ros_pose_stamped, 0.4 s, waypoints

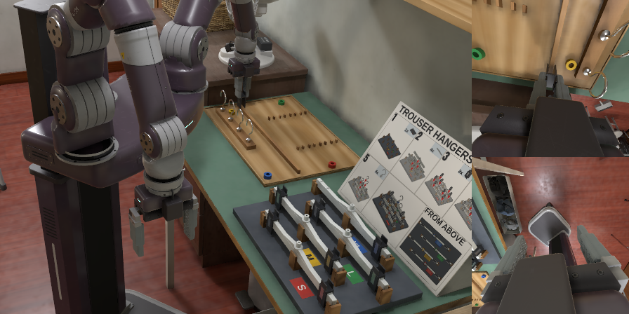R 309 -277 212, 0 0 -100, -52 -85 0, 94. L 26 625 71, -1 0 -100, -62 -78 0, 18. Base. Camera 780 -980 931, -36 76 -53, 89 46 6
right_pose: {position: {x: 0.3095, y: -0.2766, z: 0.2120}, orientation: {x: -0.962, y: 0.271, z: 0.002, w: 0.000}}
right_gripper: {position: 0.0940}
left_pose: {position: {x: 0.0256, y: 0.6252, z: 0.0714}, orientation: {x: -0.944, y: 0.331, z: 0.003, w: 0.001}}
left_gripper: {position: 0.0181}
base: {forward: 0.0000, left: 0.0000, turn_left: 0.000}

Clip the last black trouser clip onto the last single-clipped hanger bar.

right_pose: {position: {x: 0.3094, y: -0.2775, z: 0.2117}, orientation: {x: -0.962, y: 0.271, z: 0.002, w: 0.001}}
left_pose: {position: {x: 0.0692, y: 0.5882, z: 0.1292}, orientation: {x: -0.944, y: 0.331, z: 0.003, w: -0.001}}
left_gripper: {position: 0.0002}
base: {forward: -0.0002, left: 0.0001, turn_left: 0.000}
